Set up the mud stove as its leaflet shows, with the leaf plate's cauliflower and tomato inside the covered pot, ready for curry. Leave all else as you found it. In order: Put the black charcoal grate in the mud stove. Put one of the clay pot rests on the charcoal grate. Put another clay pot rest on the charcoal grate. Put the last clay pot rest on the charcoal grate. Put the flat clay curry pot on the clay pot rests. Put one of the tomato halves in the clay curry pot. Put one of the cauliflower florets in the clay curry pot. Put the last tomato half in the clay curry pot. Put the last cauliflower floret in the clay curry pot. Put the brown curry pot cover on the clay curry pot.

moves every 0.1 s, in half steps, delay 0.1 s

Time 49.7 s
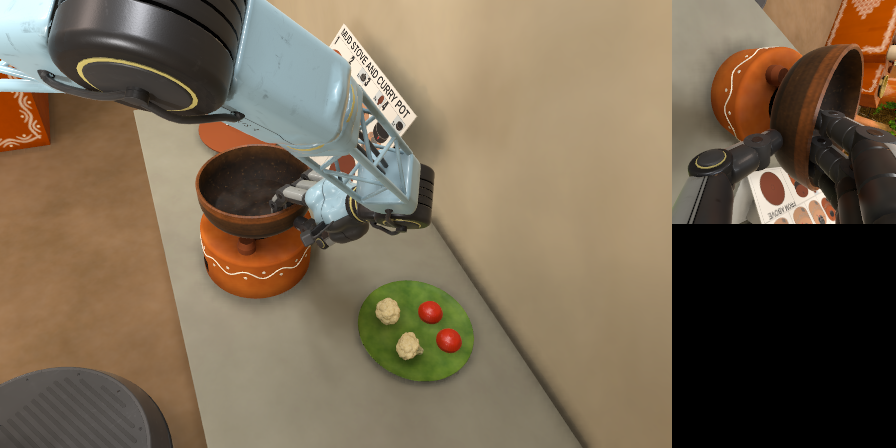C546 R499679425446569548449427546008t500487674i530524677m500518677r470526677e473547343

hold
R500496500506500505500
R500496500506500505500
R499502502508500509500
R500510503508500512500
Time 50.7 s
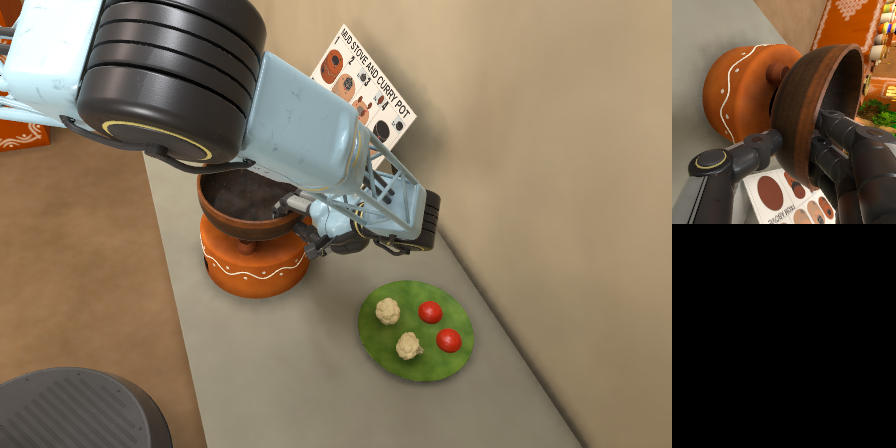C546 R499685426441562552454421541008t500487674i530524677m500518677r470526677e475558342

hold
R498498499
R498496499t500521490r500487496
hold
hold
hold
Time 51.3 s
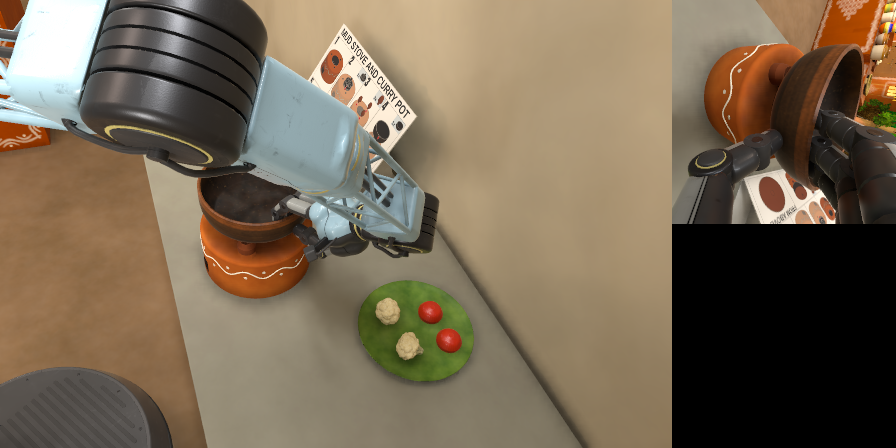C546 R499686426441562552454421542008t500486674i530524677m500518677r470526677e476559342

hold
hold
R498494499
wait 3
R499498502500500500500t500515494i500491498m500491497r500491498
Rt500504498i500497499m500497499r500497499
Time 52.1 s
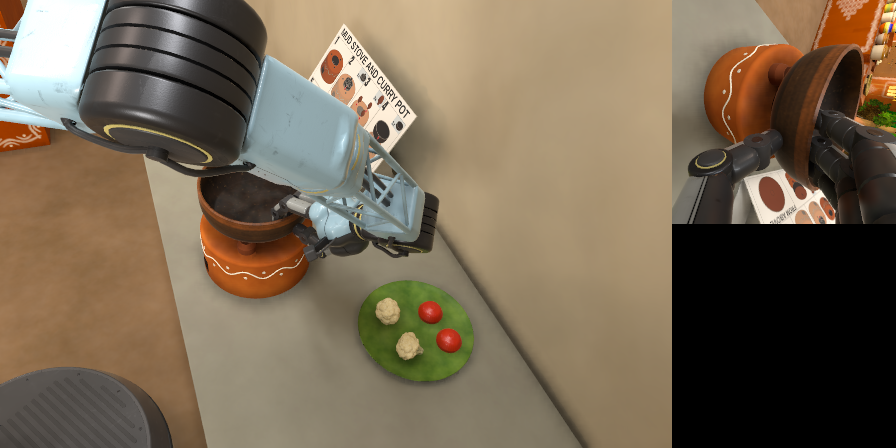C546 R499686426442563552453422542008t500486674i530525678m500518678r470526678e475558342

Rt500499500i500501500m500501500r500501500
hold
Ri500501500m500501500r500501500
Rt500500499i500501500m500501500r500501500
Rt500498500i500503500m500503500r500503500
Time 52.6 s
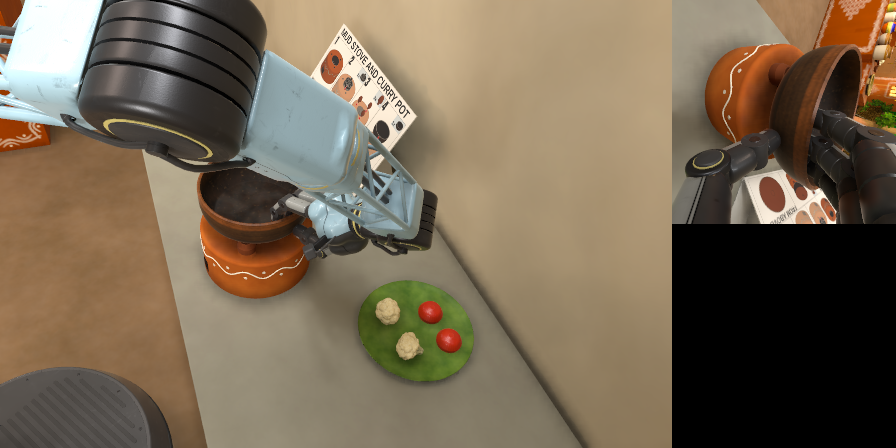C546 R499686426442563552453422542012t500484675i530526678m500519678r470528678e475558343

Rt500490500i500508499m500509499r500508499
Rt500481500i500513499m500514499r500513499
Rt500477501i500514500m500514500r500514500
Rt500485501i500509501r500509501
Rt500493501i500503501m500504501r500503501
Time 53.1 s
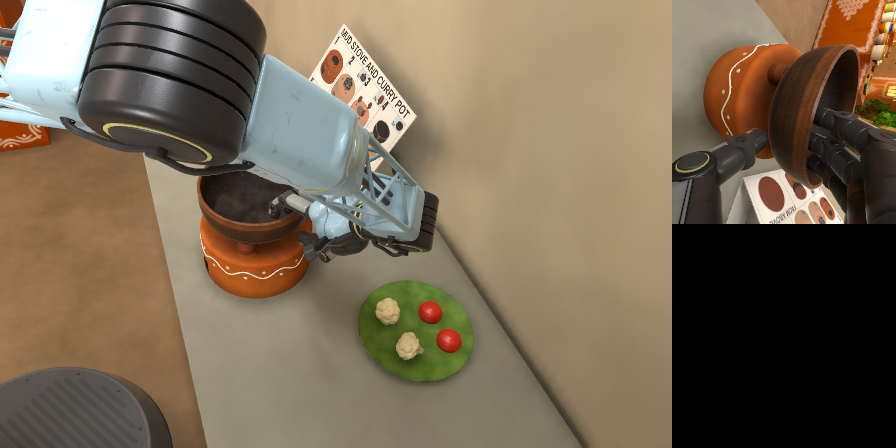C546 R499685426441562552454422542044t500466675i530540678m500533678r470541678e476558342

Ri500498500r500498500
Ri500497500r500497500
R498498499t500496500i500501500m500504500r500501500
R498490499t500493500i500505500m500507500r500505500
R500480500i500504500r500504500
R499464502i500502500r500502500
R502452501r500499500
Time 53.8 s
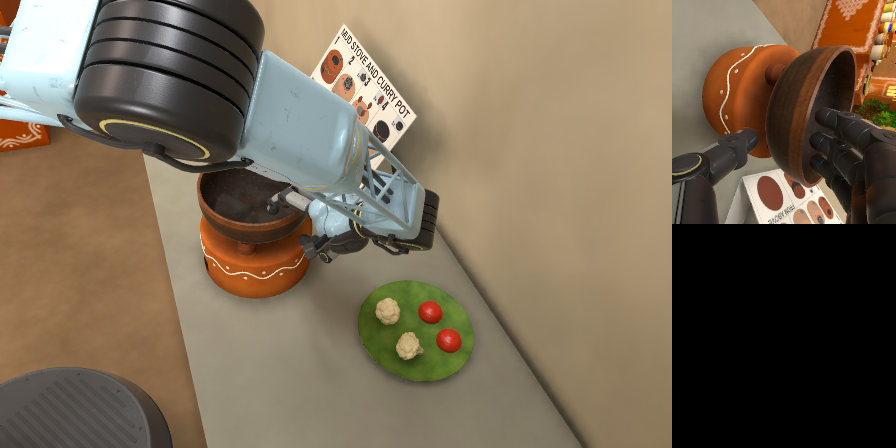C546 R499683426441562552454421542060t500457676i530543678m500541678r470544678e475557342

R511444499497500497500r500498500
R525448495494498495500
R547468490489498488500
R567494486486498483500
R581520484481496479500
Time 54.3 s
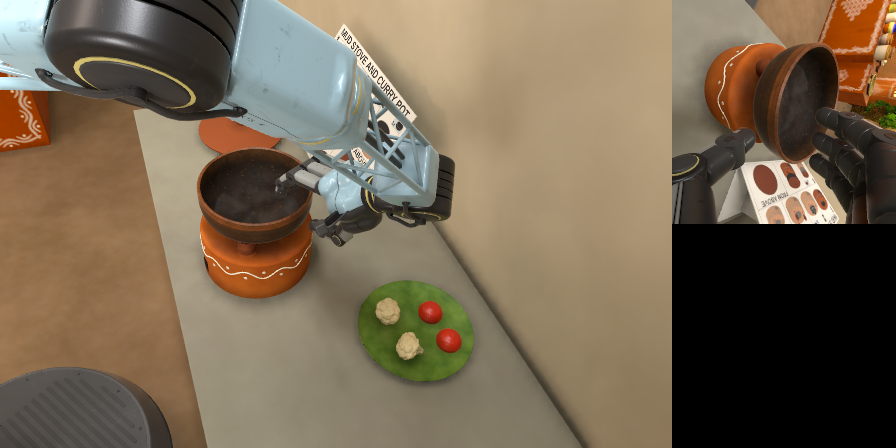C546 R504672425444567549450426545063t500455676i530543678m500542678r470543678e473546344

R588540482478496476500
R589552484478496474500
R587556484476498472500
R588558482476498472500
R588558482478496471500
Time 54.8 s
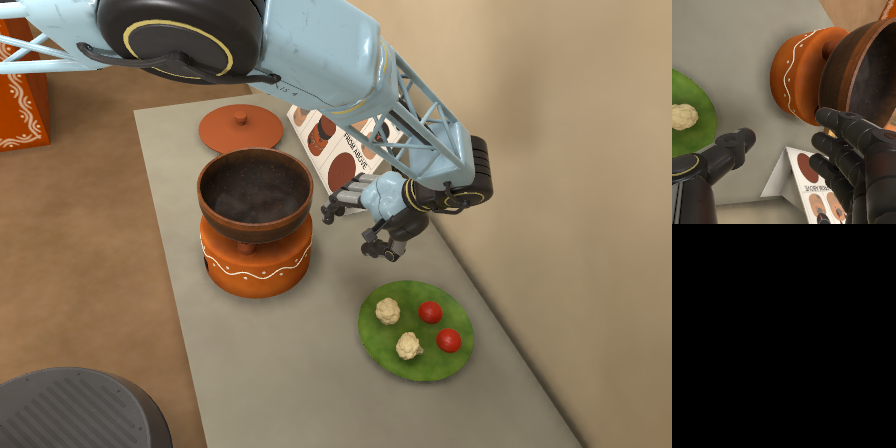C546 R527682420459585534435447555064t500455676i530543678m500542678r470543678e477548357

R588560482478496471500
R588558482478498471500
R587558484478498471500
R587560484478496471500
R581556484478496471500
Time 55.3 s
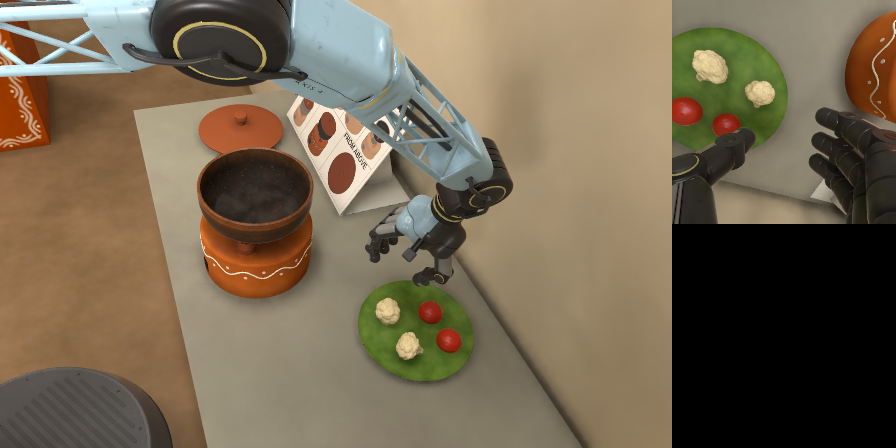C546 R552698415480597515424475560064t500455676i530543678m500542678r470543678e481558372

R574550486481498473500
R553536490485498480500
R532524493490498487500
R517512496
R506504500498500496500
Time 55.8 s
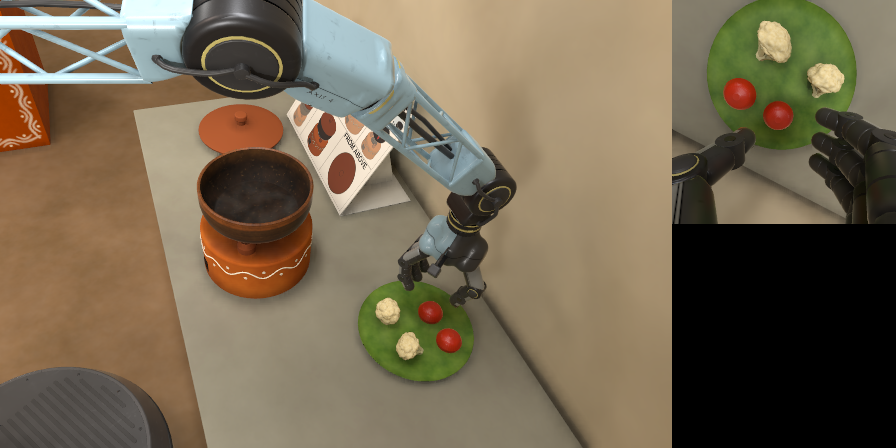C546 R569709412498600501420498560064t500455676i530543678m500542678r470543678e483568383

hold
hold
R500510500
R500522500
R502540501
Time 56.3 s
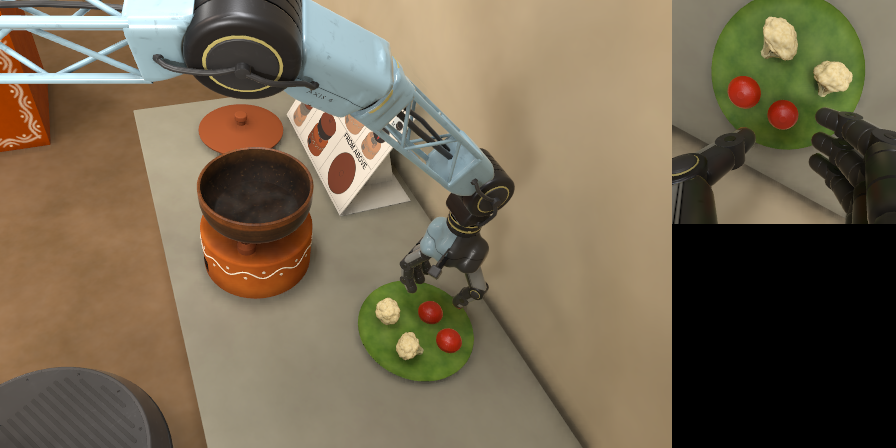C546 R570710412500600500420500560064t500455676i530543678m500542678r470543678e483569384

R503552503
R503552503
R503544500
R501534498
R500526500t500502500i500498500m500498500r500498500
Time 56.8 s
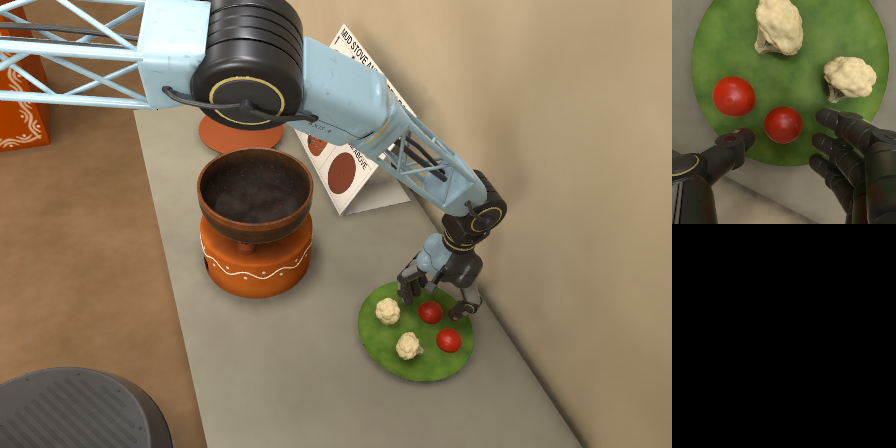C546 R570723412499600500420499560064t500455676i530543678m500542678r470543678e484583386

R500518500t500505500i500495500m500495500r500495500
R500510500t500509500i500491500m500491500r500491500
Rt500511500i500489500m500489500r500489500
Rt500512500i500488500m500488500r500488500
Rt500502500i500499500m500499500r500499500
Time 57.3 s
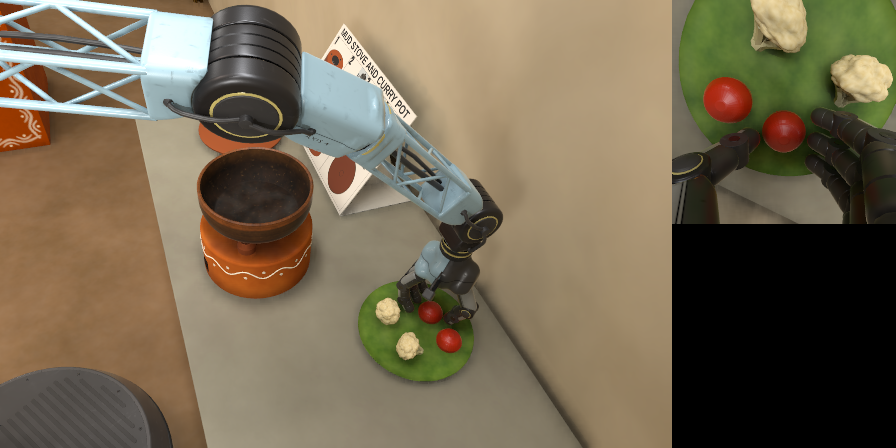C546 R570726412500600500420499560047t500463676i530535678m500534678r470534678e483585386

Rt500505499i500497499m500497499r500498499
Rt500509498i500496499m500493499r500496499
Rt500511498i500494499m500492499
Rt500510498
hold
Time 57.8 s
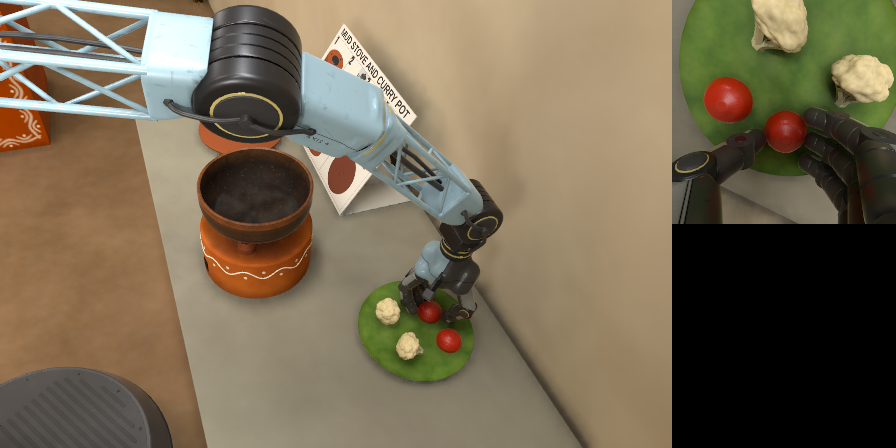C546 R570726412500600500420500560042t500468676i530528677m500534678r470528677e483585386

Rt500508498i500498500m500491499r500498500
hold
Rt500508498
R498500499i500498500m500490499r500499500
R497492500m500490498
R490476502t500509498i500497499r500499500
R481456505r500499500
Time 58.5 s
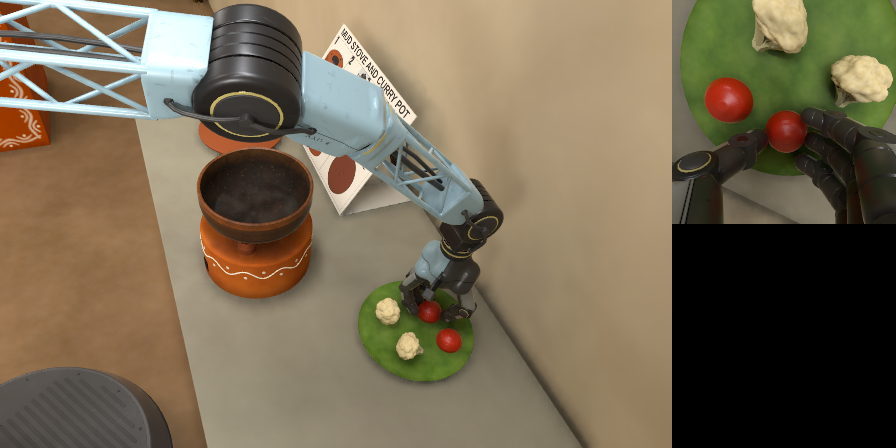C546 R570725412500600500420499560040t500470676i530527678m500534679r470525677e484582386

R464438509500496500500
R446428515500494500500m500489498r500499500
R435422518500494500500
R426418519499494502500
R424418519500492503500
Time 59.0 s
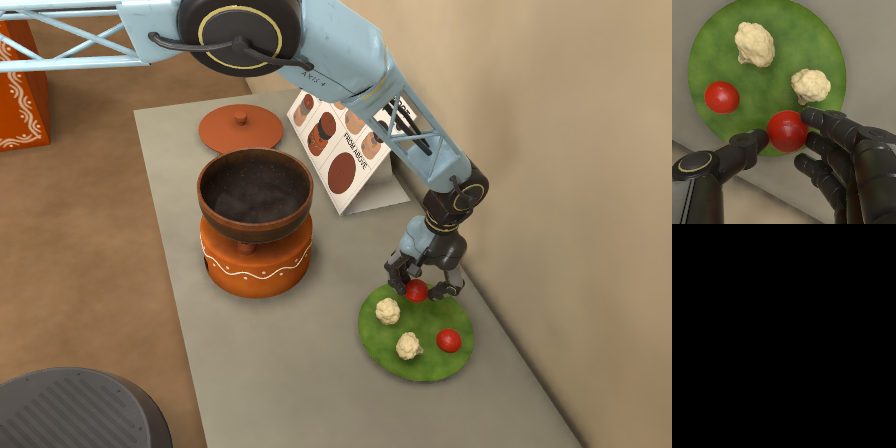C546 R559710415501600500418501557039t500470676i530526677m500533679r470524677e482559385

R426418519500492503500
R426418519500494503500
R425418521500494503500
R424418519500492503500
R424418519500492503500
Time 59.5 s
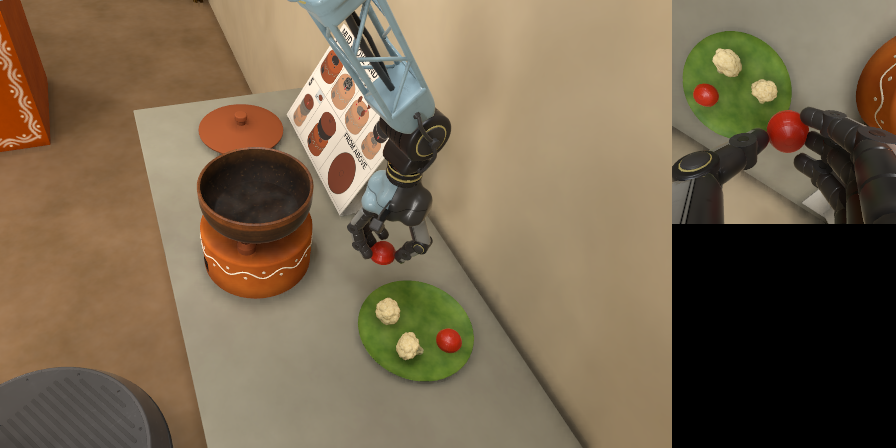C546 R537686420501600500414501551039t500471676i530526677m500533679r470524677e470525386

R425420521499494502500
R424426522499494502500
R417442524499492504500
R408458525499492504500
R400478526500492503500
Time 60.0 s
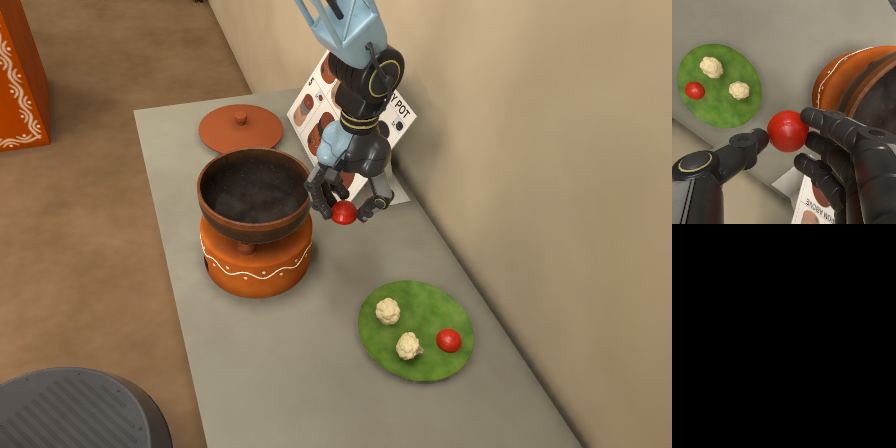C546 R518669425501600500411501546039t500471676i530526677m500533679r470524677e459507388

R395492529500492503500
R392502529500494503500
R396504527500494500500e464468546
R404506527500494500500e469474547
R415508523500494503500t500509498e475482539
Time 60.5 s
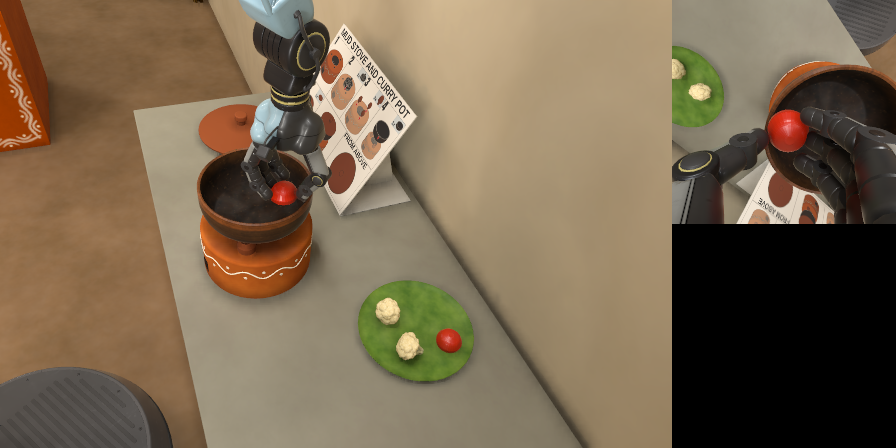C546 R488666432501600500408501540039t500471676i530526677m500533679r470524677e446494399

R439508517500496503500e484492528
R464506509i500497500r500499500
R483502504
hold
Rm500488497
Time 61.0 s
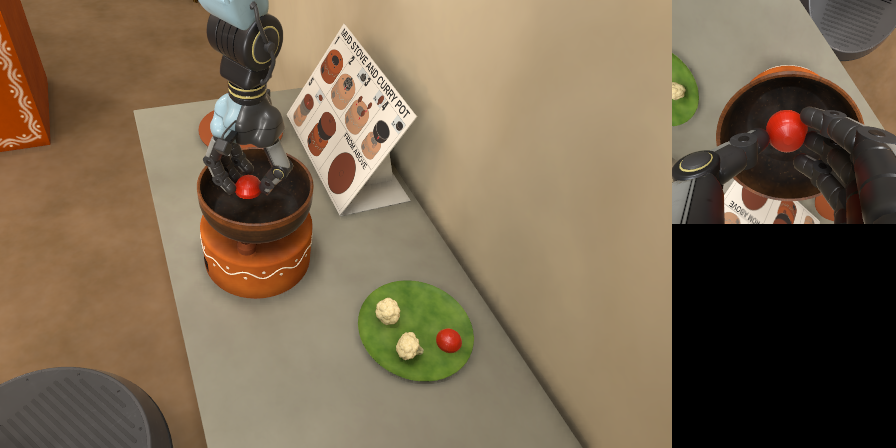C546 R476668435500600500407500538039t500471676i530526678m500533679r470523677e443492403

R500500500
hold
R500500500500498500500m500489498
R500502500t500508498
R499510502
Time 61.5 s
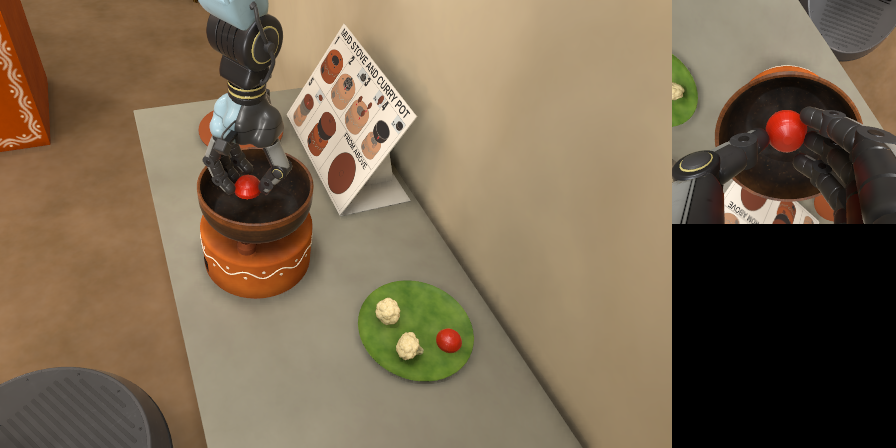C546 R476668435500600500407500537039t500471676i530526678m500533679r470523677e444492403

R499522502
R499536502
R499548502t500507498
R499556502
R499558502r500501500
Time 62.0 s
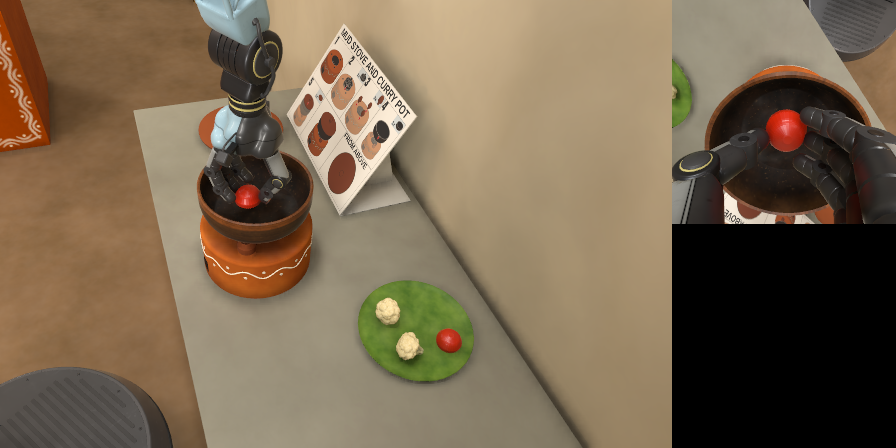C546 R476675435500600500407500537039t500471676i530526678m500533680r470523677e448497407

R500554500
R500546500
R498534499
R499522502
R500514500t500508498r500499500
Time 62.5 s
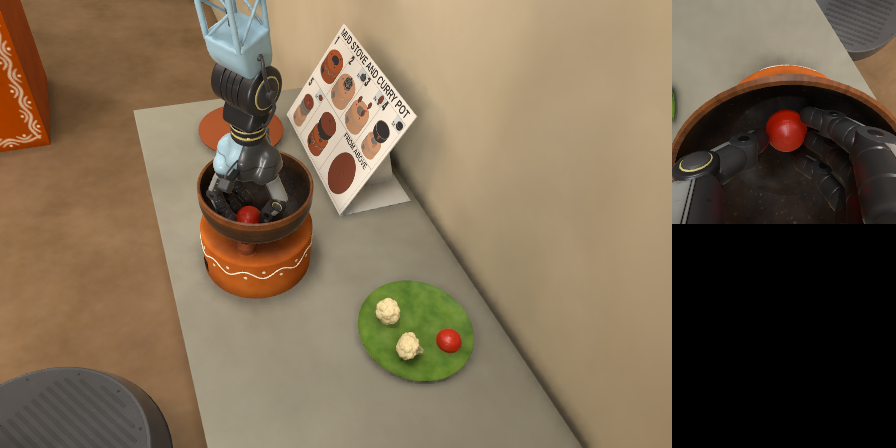C546 R476689436500600500407500537039t500471676i530526678m500533680r470524677e454508414

hold
R501502498
hold
hold
Rt500507498
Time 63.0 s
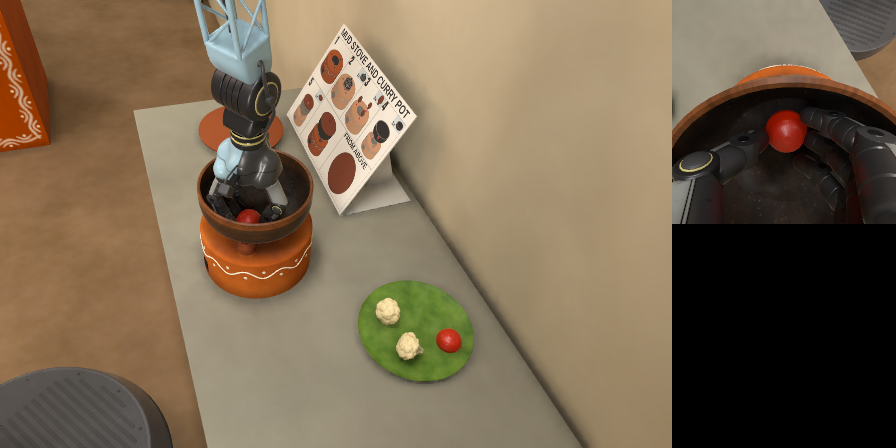C546 R476691436500600500407500537039t500471676i530526678m500533680r470523677e455509415

Rt500505498i500499499m500491497r500502500
R500498500t500498499i500505500m500497498r500508501
Rt500490500i500512500m500504499r500515501
Rt500488500i500514501m500507499r500515501
Rt500488500m500508499r500511500
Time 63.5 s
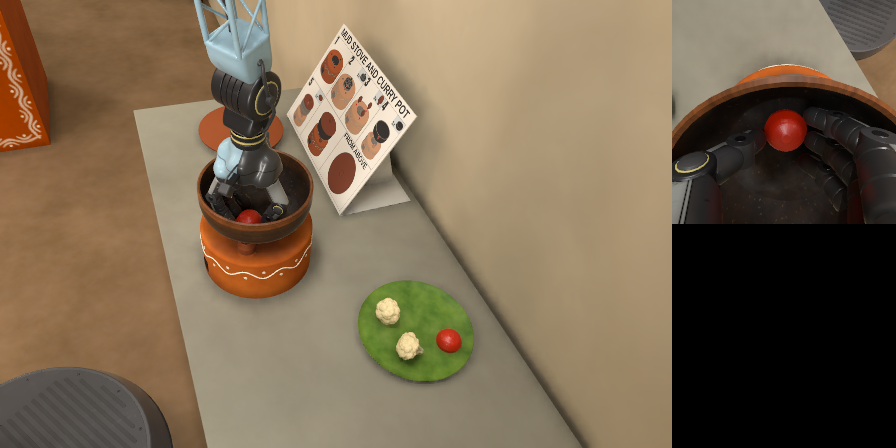C546 R476691436500600500407500537045t500466676i530532678m500534678r470532678e455509415

Rt500493500i500505500m500505500
Rt500497500
hold
hold
Rm500499500
hold
hold
R502500501
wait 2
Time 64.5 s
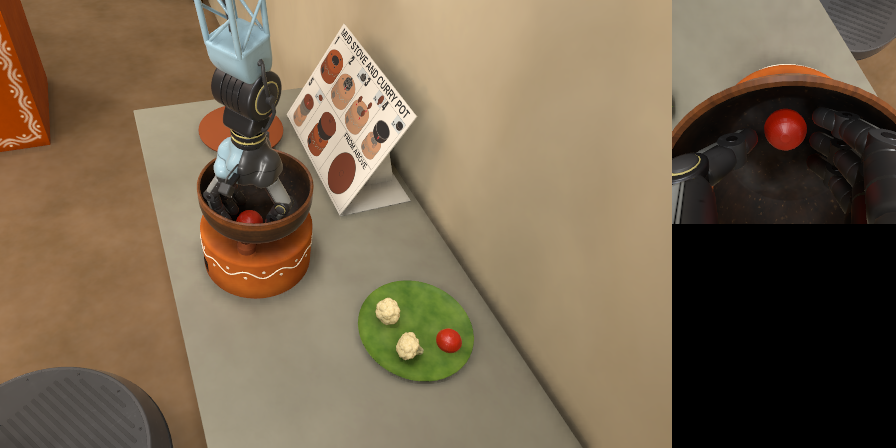C546 R476691436500600500407500537059t500457676i530540678m500540678r470540678e455509415

hold
R498492499t500497500i500504500m500503500r500504500
R498482499t500496500i500505500m500504500r500505500
R500466500m500504500
R500452500
R500442500
